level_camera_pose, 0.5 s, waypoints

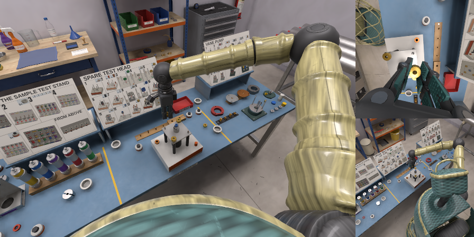R -54 597 573, 1 100 0, -19 0 98, 21. Head -16 48. Camera 886, 0 74 67, 100 0 0
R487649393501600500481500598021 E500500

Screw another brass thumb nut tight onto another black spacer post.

R482653389500600500460500592013
